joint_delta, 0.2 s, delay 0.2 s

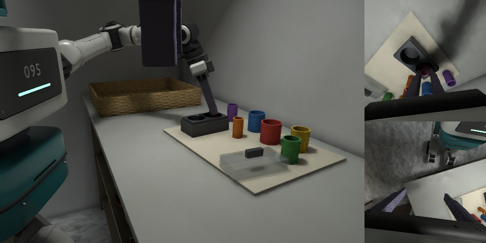R joints 154 29 -124 85 -38 101 -136, 399 -187 1084, 0 0 -100, 0 100 0, 128. L joints 130 71 -124 105 93 -74 29, 503 390 857, 34 -2 -94, 5 100 0, 27. Torso joints 198. Base. Camera 420 -449 1094, -2 95 -31, 100 2 -1

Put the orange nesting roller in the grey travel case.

L503499503498503495499516 B500500500
